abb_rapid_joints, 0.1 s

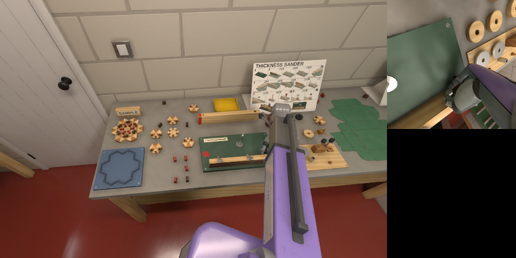R joints -1 80 142 -8 -105 44, 557 12 47, -74 31 -59, 29 -65 -70, 2, tips 16 34 121, 16 66 123, 7 36 86, -9 31 78, -18 32 70. Torso joints 697. Base. Camera 27 196 829, 57 20 -80, 33 -94 0
MoveAbsJ [-1.0,80.1,141.8,-8.0,-104.9,44.0], vmax, fine, tool0;
g_MoveTo 2.2;
Set_thumb [15.6,33.7,121.2];
Set_index [15.7,65.9,122.6];
Set_middle [6.6,35.9,85.8];
Set_ring [-9.0,31.4,77.8];
Set_little [-18.1,32.0,69.6];
Set_torso [697.1];
Set_base [0.0,0.0,0.0];

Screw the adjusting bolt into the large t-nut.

MoveAbsJ [-8.3,79.8,111.4,-24.3,-100.1,57.3], vmax, fine, tool0;
g_MoveTo 0.0;
Set_thumb [16.6,46.7,117.2];
Set_index [17.7,52.9,119.6];
Set_middle [6.6,34.0,82.3];
Set_ring [-8.0,30.4,73.8];
Set_little [-16.4,31.2,66.2];
Set_base [0.0,-0.2,0.0];
